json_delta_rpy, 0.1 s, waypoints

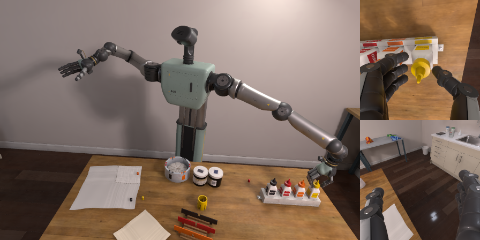R 437 -556 609, 92 -22 -34, -22 -97 3, 126, tips 0 -75 145, 23 74 147, 0 74 147, -23 74 147. L 146 857 142, 2 -11 -99, -21 97 -11, 42, tips 0 31 145, 23 -28 147, 0 -29 146, -23 -29 146. Base. Camera 1278 462 1007, -81 -33 -49, -40 92 5

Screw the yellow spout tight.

{"right": {"position": {"x": -0.5, "y": -0.8, "z": 0.0}, "rotation": {"roll": 0.1, "pitch": 0.0, "yaw": 0.0}}, "left": {"position": {"x": -1.3, "y": -0.3, "z": 0.5}, "rotation": {"roll": 0.4, "pitch": -0.2, "yaw": 38.1}, "grip": 0.34, "thumb": {"thumb_x": 0.0, "thumb_y": -0.2, "thumb_z": -0.1}, "index": {"index_x": 0.0, "index_y": 0.5, "index_z": -0.2}, "middle": {"middle_x": 0.0, "middle_y": -0.7, "middle_z": 0.4}, "ring": {"ring_x": 0.0, "ring_y": 0.7, "ring_z": 0.1}}, "base": {"forward": -0.1, "left": 0.1, "turn_left": 0.0}}
